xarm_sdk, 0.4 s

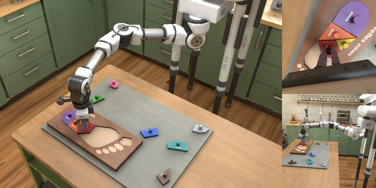R 875 -143 55, 1 0 -100, -69 -72 -1, 14. Base. Camera 1407 553 1000, -59 -44 -67, -60 80 1
arm.set_servo_cartesian([874.7, -142.5, 55.1, -179.5, -0.2, -43.9])
arm.set_gripper_position(104)
base.move(0.0, 0.0, 0.0)

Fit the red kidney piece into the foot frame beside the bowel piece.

arm.set_servo_cartesian([874.4, -143.5, 53.0, -179.5, -0.2, -43.9])
arm.set_gripper_position(236)
base.move(-0.2, -0.2, 0.0)
